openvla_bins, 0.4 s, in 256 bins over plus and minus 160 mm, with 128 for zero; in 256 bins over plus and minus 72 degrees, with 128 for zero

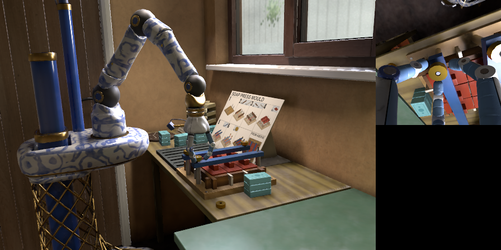R 34 112 1156, 4 98 21, 48 -20 85, 40, tips 0 -28 147, 24 14 147, -24 14 146. Base. Camera 468, -4 -98 -21

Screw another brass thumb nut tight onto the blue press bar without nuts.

128 128 128 125 58 113 54 128 132 128 124 126 128 131 126 128 128 128 128
